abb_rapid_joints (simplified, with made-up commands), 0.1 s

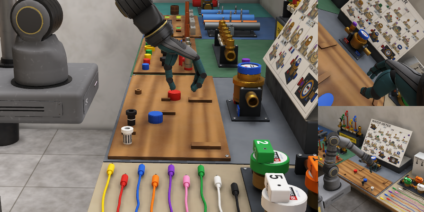R joints 5 3 -28 132 60 25 -86, 410 -142 927, 0 0 -100, 100 3 0, 33, tips 13 17 104, 20 62 105, 5 62 105. Torso joints 531. Base. Camera 389 -1261 1264, -3 95 -32, 100 3 0
MoveAbsJ [5.3,3.5,-28.0,132.0,60.3,25.1,-85.8], v10, fine, tool0;
g_MoveTo 32.9;
Set_thumb [12.9,16.7,104.2];
Set_index [19.9,62.0,105.3];
Set_middle [5.4,62.5,105.3];
Set_torso [530.8];
Set_base [0.0,0.0,0.0];

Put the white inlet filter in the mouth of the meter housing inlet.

MoveAbsJ [14.2,5.3,-33.5,134.7,65.9,34.5,-106.4], v400, fine, tool0;
g_MoveTo 33.1;
Set_thumb [13.0,16.9,104.5];
Set_index [19.9,62.1,105.5];
Set_middle [5.4,62.7,105.3];
